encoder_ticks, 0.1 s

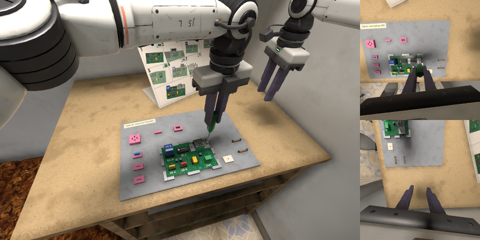R joints 110 39 -114 62 109 -88 110, 580 -339 160, 0 0 -100, 100 0 0, 44. L joints 109 -14 -104 56 -64 85 84, 464 -125 159, 0 0 -100, 30 -96 0, 20. Torso joints 370. Base. Head -4 46. Camera 150 -5 490, 69 -5 -72, -7 -100 0
3298,2489,755,2751,3284,1046,3295,44,3283,1884,864,2684,1317,3018,3006,20,370,0,0,2048,2003,2572

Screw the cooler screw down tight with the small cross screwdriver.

3298,2489,755,2752,3284,1046,3295,44,3301,1880,836,2686,1350,3000,3336,0,370,0,0,2048,2003,2572
